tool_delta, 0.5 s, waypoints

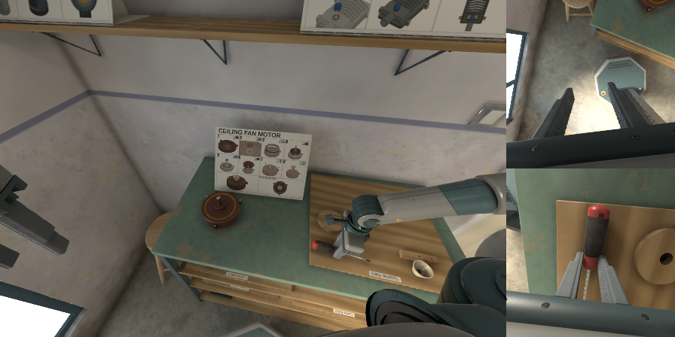R 308 704 286, -1 100 0, 28 1 96, 26. L -356 315 126, 0 100 0, 95 0 30, 60. Base. Camera 1592, 0 70 71, 100 0 0

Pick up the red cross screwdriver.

R623544370506554475490 L565684531492473438500 B500500500
